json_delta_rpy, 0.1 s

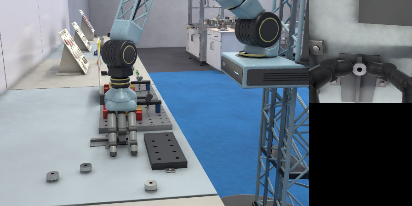R 588 328 6, 1 0 -100, -9 100 0, 20, tips 0 -24 157, 30 117 163, 0 19 159, -30 116 165. Base. Camera 522 1415 427, -4 -96 -27, -100 4 -1

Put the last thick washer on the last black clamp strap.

{"arm": {"grip": 0.04, "thumb": {"thumb_x": 0.0, "thumb_y": 1.6, "thumb_z": -0.6}, "index": {"index_x": 0.0, "index_y": -3.3, "index_z": 2.8}}}
